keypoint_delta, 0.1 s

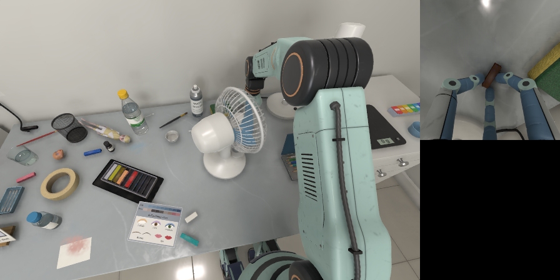R 166 620 541, 1 100 -4, -34 4 94, 24, tips 0 -20 146, 18 10 147, -18 10 147. Base. Head -10 56. Camera 635, 0 83 56, 100 0 0

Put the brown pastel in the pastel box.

R500502500493501517507499480t500509497i490495496m510495496 B500500500
